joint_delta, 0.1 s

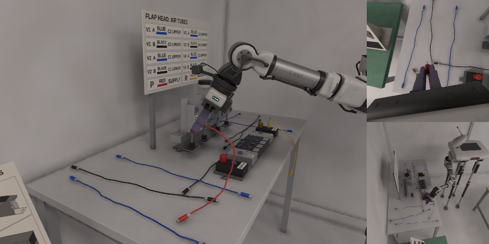R joints -87 89 69 59 97 78 9, 675 602 1084, 46 18 -87, 36 -93 0, 11. Torso joints 687. Base. Camera 342 1201 1300, 51 -81 -28, -85 -53 1

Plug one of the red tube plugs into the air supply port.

R518507502469467551591490 B500500500
